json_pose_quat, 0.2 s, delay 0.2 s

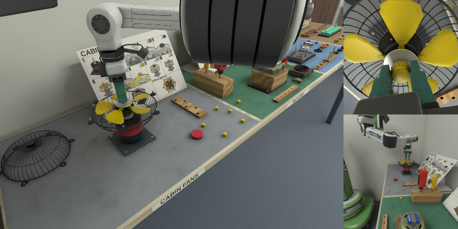R 750 -15 184, 0 0 -100, 92 -40 0, 28. Base. Camera 175 215 531, 65 -48 -59, -63 -78 -7
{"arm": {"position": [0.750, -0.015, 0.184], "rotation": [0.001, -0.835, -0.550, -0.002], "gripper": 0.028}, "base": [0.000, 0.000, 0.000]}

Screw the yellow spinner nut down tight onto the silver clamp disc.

{"arm": {"position": [0.750, -0.015, 0.183], "gripper": 0.043}}
